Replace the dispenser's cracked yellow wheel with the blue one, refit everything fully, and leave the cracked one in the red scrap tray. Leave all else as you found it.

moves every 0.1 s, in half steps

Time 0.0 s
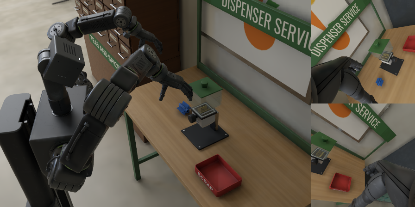C539 R508682486500600500599500512080t513490603i518589604m503590605r489590602l476588586e466626409 L482691578500600500401500488081t513510603i518411604m503410605r489410602l476412586e387666583

R497498497 L497498497
hold
Li501500500r500509501l500502501
Lm501500500r500536496l502520506
Li502500500m502500500r502554473l505545497
Lr502545457l506552474
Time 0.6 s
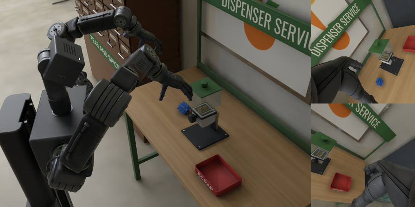C539 R508682486500600500599500512080t513490603i518589604m503590605r489590602l476588586e466626409 L482691578500600500401500488081t513510603i519411604m504410605r489445598l478433591e387666583

Lr502522461l504534460
Lr501504479l502512467
Ll500501487
Ll501500498
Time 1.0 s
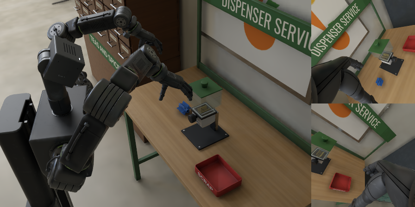C539 R508682486500600500599500512080t513490603i518589604m503590605r489590602l476588586e466626409 L482691578500600500401500488081t513511603i520411604m505410605r492467559l482468552e387666583

Lr500499497l500500498
Ri501500500r500491501l500498501
Rm501500500r500464495l502480506 Lr500500498l500499498
Ri502500500m502500500r502446473l505455497 Lr500500499
Rr502455456l506448474
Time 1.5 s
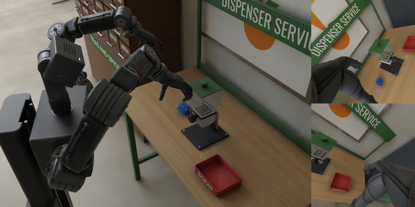C539 R508682486500600500599500512080t513490603i519589604m504590605r489555597l478567591e466626409 L482691578500600500401500488081t513511603i520411604m505410605r492466556l482467550e387666583

Rl504466460
Rr501496480l502488467
Rl500499487
Rr500500496l500500496
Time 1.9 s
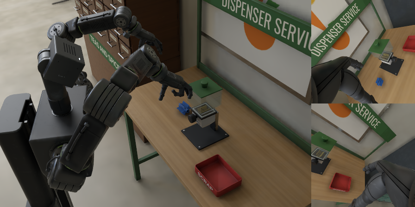C539 R508682486500600500599500512080t513489603i520589604m505590605r492533559l482532552e466626409 L482691578500600500401500488081t513511603i520411604m505410605r492466556l482467550e387666583

Rr500501496l500501498 B500501505
B501503518
B502507536
B502510552
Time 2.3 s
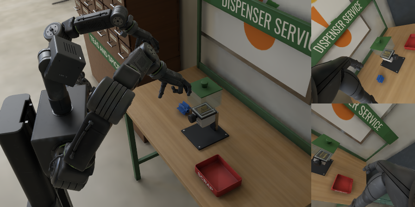C539 R507682492500600500599500517080t513489603i520589604m505590605r492534556l482533550e469626414 L477690583500600500401500483081t513511603i520411604m505410605r492466556l482467550e381666583

B502512562
B503513567
B503512565
B502510557
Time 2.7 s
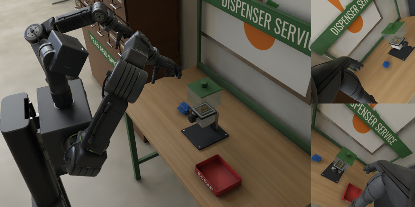C539 R499682517500600500594500535080t513489603i520589604m505590605r492534555l482533550e476626433 L452691601500600499406500465081t513511603i520411604m505410605r492466556l482467550e359666583

B502508543
B501505526
hold
R502500496
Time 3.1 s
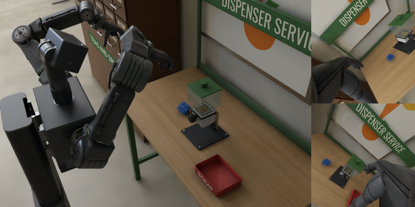C539 R494682528500600500590500543080t513489603i520589604m505590605r492534555l482533550e479626441 L440691607500600500410500457081t513511603i520411604m505410605r492466556l482467550e349666581

hold
hold
hold
hold
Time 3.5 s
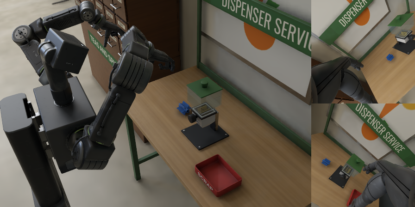C539 R494682527500600500590500543080t513489603i520589604m505590605r492534555l482533550e479626441 L441691606500600500410500457081t513511603i520411604m505410605r492466556l482467550e349666581

hold
hold
R520516492508502506500 L510508490490498495500
R543534490518506513500 L522518485479494492500
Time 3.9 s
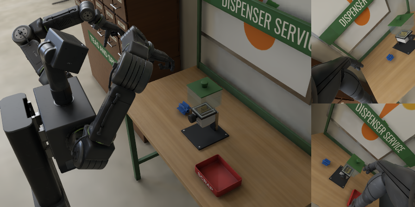C539 R495683527499600501590500543080t513489603i520589604m505590605r492534555l482533550e479627441 L441691606501600499410500457081t513511603i520411604m505410605r492466556l482467550e349667581

R567552487526508522500 L543530479468490489500
R580562486533510527500 L559538475464488487500
R585568483534512528500 L572542471459488486500
R587568482534512528500 L576544470458488487500
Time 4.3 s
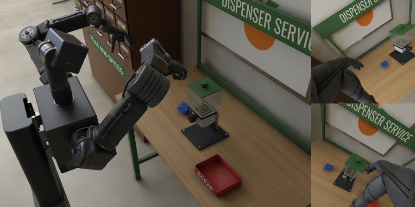C539 R508693526485597519592507538080t513489603i520589604m505590605r492534555l482533550e491634433 L450697602509597478413497452081t513511603i520411604m505410605r492466556l482467550e354671587

R585568483534512528500e562564453 L580544469457488489500
R587570482536512527500e560570455 L582544470457488489500
R593572482536512527500e558578457 L586546469458488487500
R594572481536510527500e557588458 L587546470458488487500
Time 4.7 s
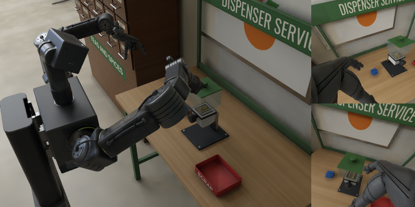C539 R523705524471587540593516534080t513489603i520589604m505590605r492534555l482533550e502647425 L465705597518587454416489447081t513511603i520411604m505410605r492466556l482467550e366685595

R587566485534510528500 L589546469457488489500
R577560491536510530500 L590546468457488489500
R562554499537510528500 L589548466457488489500
R551550505536510527500 L589548466458488487500
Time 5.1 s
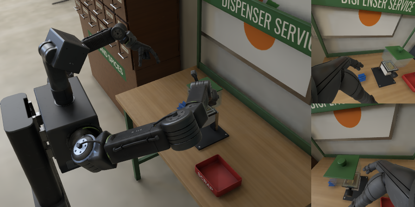C539 R537716524459570558591525533080t513489603i520589604m505590605r492534555l482533550e511663420 L482713591527570434419480445081t513511603i520411604m505410605r492466556l482467550e380705599

R542548507536510527500 L589548466457488489500
R538546511536508527500 L592548466457486489500
R536544513537508528500 L592550466457486489500
R533544515537508528500 L592550466458488490500
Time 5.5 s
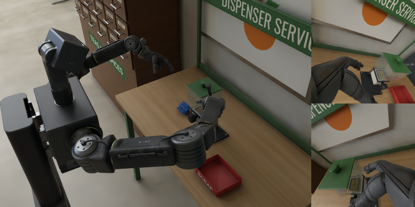C539 R544724527452548573587533535080t513489603i520589604m505590605r492534555l482533550e515680418 L499721585537548420421471446081t513511603i520411604m505410605r492466556l482467550e393719597

R532544514537510528500 L592550466458488490500
R529544517537510528500 L592548466457488489500
R529544517537510528500 L592548466458486487500
R528542518536508527500 L589548466459486489500
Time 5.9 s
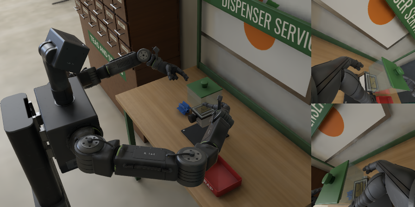C539 R549731531450522584583540539080t513489603i520589604m505590605r492534555l482533550e516701419 L516729580544523414422462450081t513511603i520411604m505410605r492466556l482467550e406730590

R525538515532508525500 L583546469461488490500
R518532511526506519500 L572540471465488492500
R511520506517504512500 L547526480478492494500
L522512491
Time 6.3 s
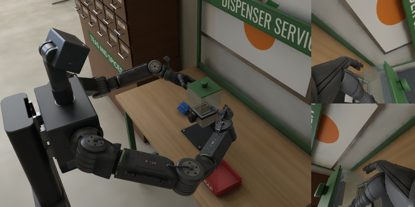C539 R554736533451502587579544543080t513489603i520589604m505590605r492534555l482533550e513717424 L529736575550502414423456454081t513511603i520411604m505410605r492466556l482467550e417738582

hold
hold
hold
hold
hold
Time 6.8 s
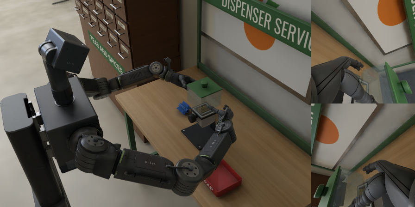C539 R554736533452501588579544543080t513489603i520589604m505590605r492534555l482533550e513717424 L530736575551501414423456454081t513511603i520411604m505410605r492466556l482467550e417739582

R496496498 L496496498
R494496497
hold
hold
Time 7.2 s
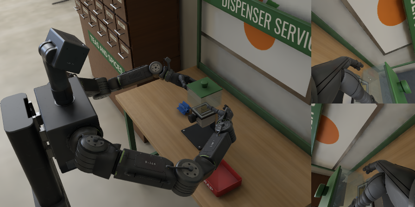C539 R554736533452501588579544543080t513489603i520589604m505590605r492534555l482533550e513717424 L530736575551501414423456454081t513511603i520411604m505410605r492466556l482467550e417739582

hold
R487498515 L506498480
R478498532 L515496464
R473496536 L518496461
R481496529501502501500 L515498469e514498495
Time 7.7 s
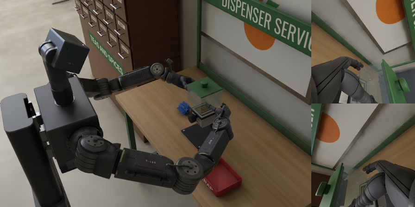C539 R551736537452501588579544543080t513489603i520589604m505590605r492534555l482533550e513717426 L532736570551501414423456454081t513511603i520411604m505410605r492466556l482467550e419739581

R485498522 L511498473
R488498517 L508498479
R488498511 L505498485
R490496510500498500500 L503496486
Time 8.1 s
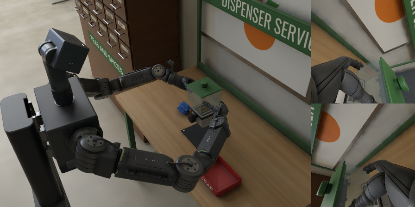C539 R550736540453501588579544542080t513489603i520589604m505590605r492534555l482533550e513716427 L533736568552502414424456453081t513511603i520411604m505410604r492466556l482467550e419739581

R490482510 L503482486497502500500
R490466510 L503466486m500501501
R490454510 L503454486
R488452508 L502454487
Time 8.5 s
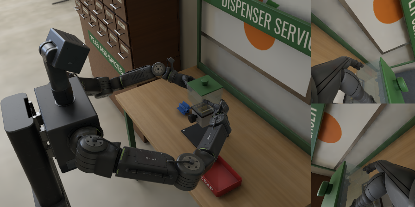C539 R550732540453501588579545542080t511489603i520589604m505591604r492534555l482533550e514713426 L534732568552501414424455453081t511510603i520411604m505409604r492466556l482467550e420737582

R488466508m501498502 L500468486t502500500m501502502
Rt503501501 L502482487t503500500m501503502
hold
R487496509 Lt503501500
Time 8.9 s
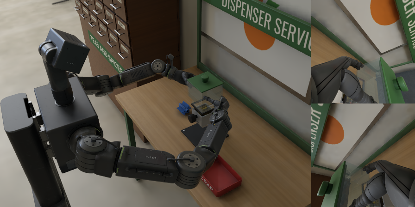C539 R550728540453501588579545542080t512490603i520589604m505591605r492534555l482533550e515710426 L534728568552501414424455453081t512510603i520411604m505408605r492466556l482467550e420736583

Rt503500500m501497501 Lt503501500m501504502
Rm501496501 Lm501505502
Rm501496502
Rm500495502
L502498485499502499500
Lm500505502
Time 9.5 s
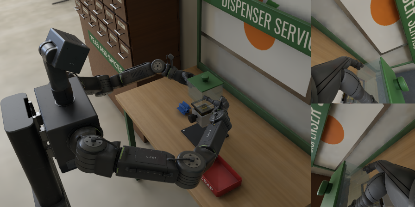C539 R550728540453501588579544541080t513489603i520589604m506591605r492534555l482533550e515710426 L534728568552502415424455453081t513510603i520411604m506409605r492466556l482467550e420736583

R485496511 L500496486
R467494523m500494501 L479494498499500499500m500506501
R439492538501494501500 L450490511t502501500
R409488555501492501500 L420490528499498499500m500506501
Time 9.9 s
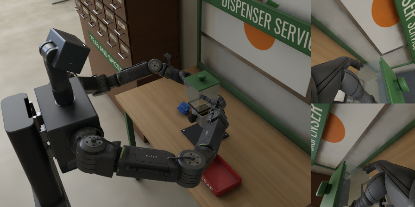C539 R546728542453501588579545542080t513488603i520589604m505589605r492534555l482533550e515709426 L529728571553502415425456452081t513511603i520411604m505410605r492466556l482467550e416736584

R392486566500490500500m500495502 L400490539499498499500
R383490571501490499500t502503500 L391494544499496499500t501500500
R380498571500490500500 L390498543499496499500
R382512569501490501500 L391512542499496499500
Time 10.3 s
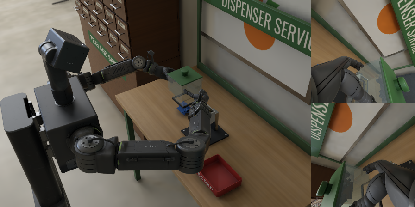C539 R527727553449502586577544545080t513488602i520589604m505590605r492534555l482533550e517700432 L509727580557502418427456448081t513512603i520411604m505410605r492466556l482467550e397734589

R384526567501490501500t502503501 L395526540499498499500t501499500
R392544563501492501500t500504501e490506577 L401546538499498499500
R397558560501492501500t500505501 L408560534497498500500
R406574555501492501500t502505501 L417576528t501499501
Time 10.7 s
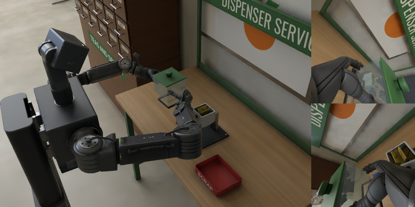C539 R510736562446501584576545548080t512489602i520589604m505591605r492534555l482533550e516697444 L492736589560502420429456446081t513511603i520411604m505410605r492466556l482467550e379733588

R413586551501492501500t502504501 L424586524499500499500m500505502
R421594547 L431594520499500499500t502499501
R423598544500494500500 L437600518499500499500e472542455
R426600541500494500500t504503500m501493501 L441602516499498499500e482540457
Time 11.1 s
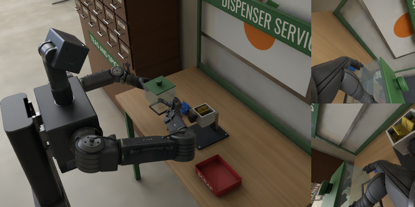C539 R499752569443501582574544550080t512490603i520589604m505592605r492534555l482533550e511710453 L479752596561502421430456444081t513510603i520411604m505409605r492466556l482467550e371739580

R428600540t505503500m501492501 L443602515m501507502
R438594536501496501500t504504500 L452594510
R448580529501496501500 L465582503499500499500m501507502
R464562520t502504501m500491502 L482564495
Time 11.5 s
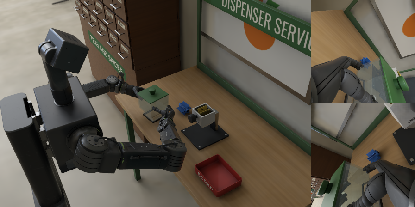C539 R490768574441501581573544552080t515491602i520589604m506591604r492534555l482533550e502728457 L470769600563501422431456443081t514511603i520411604m505409605r492466556l482467550e369745574

R477546513 L495546488t500499500
R487528504m500490503 L499526490t500499500
R495514494 L496512496m500507502
R502502485t501504501 L490502507
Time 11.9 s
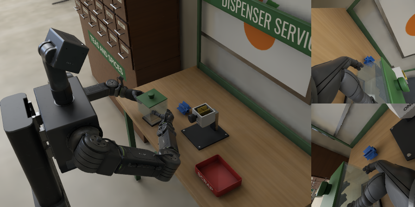C539 R490774574441501581573544552080t516492603i520589604m506587606r492534555l482533550e495739456 L469774600563501422431456443081t513511603i520411604m506412606r492466556l482467550e370748572

R511496476t500502501 L484498518
R511496476t498498501m500498500 L484496518m500502500
R509496483t497497501m500505499 Lt499501500m500496499
Rt498497500m500507498 L496498501m500495498
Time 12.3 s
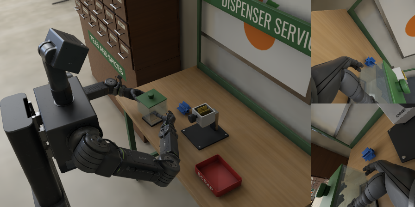C539 R492774571441501581572545553080t514491604i520589604m506585607r492534555l482533550e494741452 L467773603562501422430456444081t513511603i520411604m506414606r492466556l482467550e371747572

Lm500495499
R497498497m500503499
hold
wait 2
R497496497 L499498496
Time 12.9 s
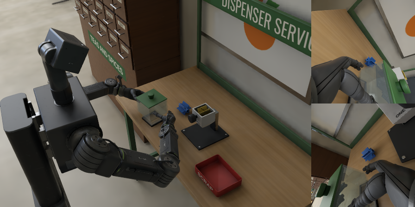C539 R492774571441501581572545553080t513490603i520589604m506589605r492534555l482533550e494742452 L467774603562501422430456444081t512511603i520411604m506410606r492466556l482467550e371747572

hold
hold
hold
R502490487504502513500t499501500i500496501m500498500 L505486506511506498500t500498501i500504501m500502500
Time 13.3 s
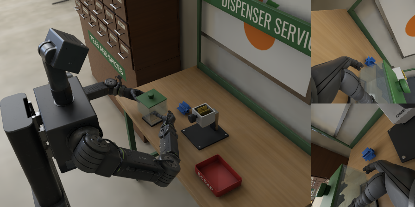C539 R492773571441501581572545553080t513490603i520589604m506589605r492534555l482533550e495741452 L467774603562501422430456444081t512511603i520411604m506410606r492466556l482467550e371747572

R508482476508504526500t499506501i500492501m500493500 L514472515521510496500t500493501i500510501m500507499
R514476465510504537500t499509501m500489500 L520460525533516494500t500488502i500514501m500512500
R517474462510504543500i500495500m500495500 L523454528539518491500t500488501i500512500m500511500
R516472461511504544500t500506500i500496500m500495500 L526450528541520492500i500511499m500512500
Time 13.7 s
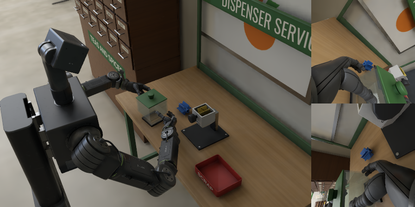C539 R494769566445484582562557553069t512499605i520580605m506580605r492534555l482533550e490748446 L470768607555514418423469444062t512499606i520426605m506422605r492466556l482467550e375745577

R514472462513504546500t500505501 L526450525541520492500t500495499i500511500m500512500
R513470464513504546500t501516501i500491501m499491500r500500498l500500498 L527450524541520492500t500496498i500505500m500512500
R514472462513504546500t500504500i500499500m500498500r500499500l500499500 L528452518541520492500t500492499i500505500m500505500
R514472462513504546500t501512499i500494500m500495499r500500499l500500499 L531454512541520492500t500497500i500501500m500501500
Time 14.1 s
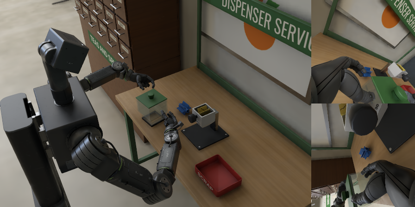C539 R497764559454464581546569556054t513508605i520575606m505575605r492533555l482533550e487752440 L475760611545533417415487449046t513492604i520434605m506434605r492466556l482467550e382741583

R514472462513506546500t500492499i500503499m500503500r500500501l500500501 L531456507541520492500t500491500i500507500m500505499r500500499l500500499
R514474465510504546500m500503500 L534458501541520492500t500498500i500501500m500502500r500501500l500501500
R512476466511504544500i500504500 L537458493540522490500t500495500r500501500l500501500
R512478469511504544500 L542460483540522490500t501490499i500503499m500504499r500500499l500500499
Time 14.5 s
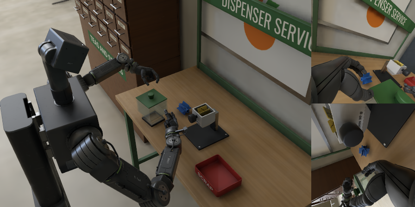C539 R500759554469448580527576560063t513502605i520577605m505577605r492534555l482533550e484755434 L481754612537551422409503459039t513487604i520436605m506436605r492467556l482468550e388737587

R512480469513504546500 L543464473540522490500t500498500i500499500m500499500r500499500l500499500
R512480472513504546500 L547468459540522490500m500499500
R511482473513504546500 L551472447540522490500r500500501l500500501e528492507
R509484475511502544500 L556478434540522490500
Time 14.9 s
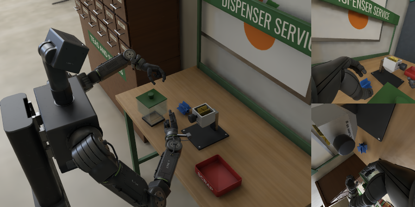C539 R503756549487437576507576564064t513501605i520577606m505578605r492534555l482533550e481757431 L490749605530567432405517474037t513485604i520436605m506436605r492466556l482467550e394736588

R511486476511502544500 L558482427539524489500
R512488478511502544500 L558486427539524489500
R511490479513502546500 L555486430536526489500
R511492482513502546500 L553490434537526490500
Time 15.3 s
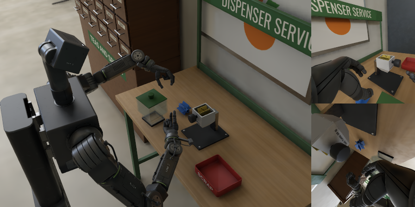C539 R506753545506431572487571569064t513501605i520577606m505578605r492534555l482533550e478759428 L500747594525580445404527494038t513486604i520436605m506436605r492466556l482467550e400736588

R509494483513502546500 L550492437537526490500
R509494486511502544500 L549494438537526490500
R508496488513502543500 L549494441536526489500
R508498488514502544500 L547494442536526489500
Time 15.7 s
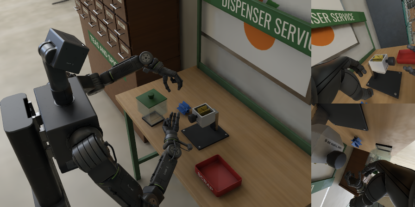C539 R509753543526431567470560574064t513501605i520577606m505578605r492534555l482533550e474761428 L509747584523589460406531516038t513486604i520436605m506436605r492466556l482467550e408736587

R507500490513502546500 L547494445536528489500
R507502490513502546500 L546496446536528489500
R507502493513502546500 L544496448536528489500
R509504495514500544500 L543498449536526489500
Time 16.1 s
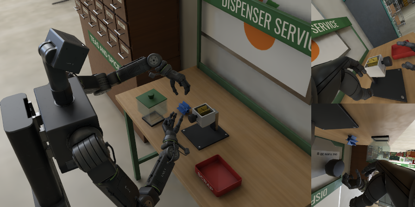C539 R511753542546436562456544578064t513501605i520577606m505578605r492534555l482533550e469763428 L518747576523594477413531539038t513486604i520436605m506436605r492466556l482467550e417735585

R507506496514500544500 L541498450537526490500
R509508497513500543500 L541500450537528490500
R507508499514500544500 L541500450536528489500
R507508499513500546500 L543500452536528489500
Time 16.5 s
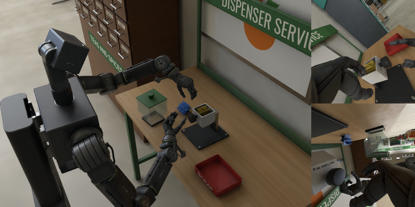C539 R513755542562446557446524581064t513501605i520577606m505578605r492534555l482533550e466765430 L525747568527596494423525559038t513486604i520436605m506436605r492466556l482467550e426733582

R509508497513502546500 L541498453536528489500
R509508497511502544500 L540500452536528489500
R507508499514500544500 L540500452536528489500
R509506497514500544500 L540500452536526489500
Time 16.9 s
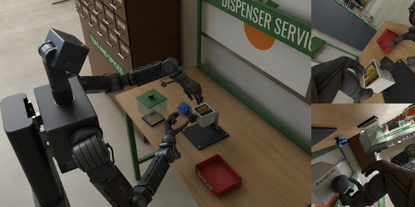C539 R515758542575461553443502582064t513501605i520577606m505578605r492534555l482533550e462766432 L533747560533594510436515576038t513486604i520436605m506436605r492466556l482467550e434731579

R509506497514500544500 L541500453536526489500
R509506497513500543500 L538502456534526490500
R509508497513500543500 L532500462530522491500
R509508497513502546500 L519500474520514495500
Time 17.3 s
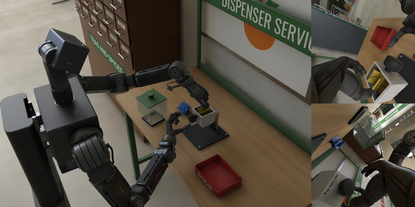C539 R517760541583479551445480581064t513501605i520577606m505578605r492534555l482533550e460766433 L540748554541589523449502586038t513486604i520436605m506436605r492466556l482467550e441728574

R510506499513502546500
R510506499513500543500
R507506499511500539500
R504504499508500526500
